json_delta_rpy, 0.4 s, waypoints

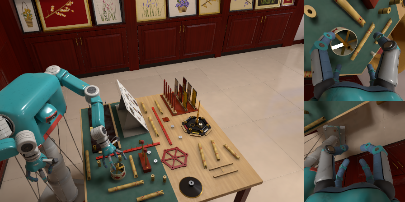R 308 -406 345, 0 0 -100, -67 -74 0, 43, tips 0 -28 123, 28 0 123, 0 28 123, -28 0 123. L 536 -126 113, 43 -24 -87, 89 30 35, 112, tips 0 63 123, 63 0 123, 0 -63 124, -63 0 123. Base. Camera 877 -918 1178, -12 80 -59, 99 13 -2

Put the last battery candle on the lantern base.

{"right": {"position": {"x": 0.1, "y": -0.1, "z": -0.1}, "thumb": {"thumb_x": 0.0, "thumb_y": -0.2, "thumb_z": 0.1}, "index": {"index_x": 0.2, "index_y": 0.0, "index_z": 0.5}, "middle": {"middle_x": 0.0, "middle_y": 0.2, "middle_z": 0.5}, "ring": {"ring_x": -0.2, "ring_y": 0.0, "ring_z": 0.5}}, "left": {"position": {"x": -2.2, "y": 1.7, "z": -78.3}, "rotation": {"roll": 0.0, "pitch": -0.1, "yaw": -0.1}, "thumb": {"thumb_x": 0.0, "thumb_y": 0.0, "thumb_z": 0.3}, "index": {"index_x": 0.3, "index_y": 0.0, "index_z": -0.1}, "middle": {"middle_x": 0.0, "middle_y": -0.3, "middle_z": -0.1}, "ring": {"ring_x": -0.3, "ring_y": 0.0, "ring_z": -0.1}}}
